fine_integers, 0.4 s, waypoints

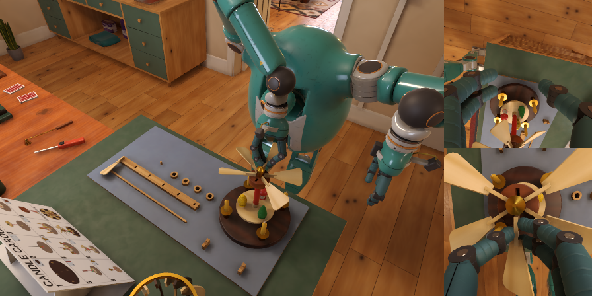R 403 93 241, 25 8 -96, 3 -100 -8, 1, tips 0 -11 145, 12 7 146, -12 7 147. L 392 365 306, 0 0 -100, 99 17 0, 50, tips 0 34 145, 12 -33 147, -12 -33 147. Base. Camera 946 321 850, -59 -41 -69, -58 81 0
40292,9283,24070,-30347,-324,-3878,117,0,-1145,14506,1151,713,14586,-1152,652,14664,39210,36522,30560,20242,24013,-68,4962,0,3399,14519,1152,-3273,14655,-1152,-3274,14659,0,0,0

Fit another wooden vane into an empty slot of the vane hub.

40240,9269,23149,-30430,-306,-3156,0,0,-543,14288,1152,288,14392,-1151,71,14398,39165,36506,30618,20241,24009,-62,5032,0,3427,14523,1152,-3332,14654,-1151,-3333,14658,-4,-20,0
